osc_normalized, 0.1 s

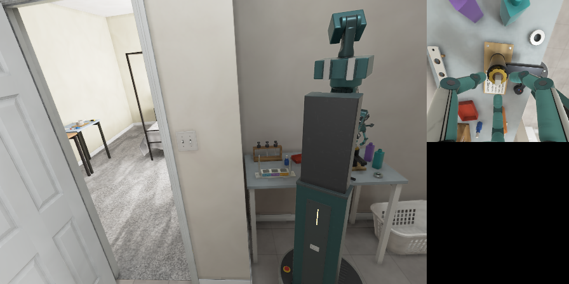R 593 -4 204, 0 0 -100, -98 -20 0, 49, tips 0 -33 152, 28 16 152, -28 16 152. Base. Camera -1124 -257 911, 66 65 -38, 66 -74 -11

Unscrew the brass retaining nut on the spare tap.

[0.004, 0.000, -0.043, 0.000, 0.000, 0.000, 0.33, 0.000, 0.000, 0.000, 0.000, 0.000, 0.000, 0.000, 0.000, 0.000, 0.000, 0.000, 0.000]
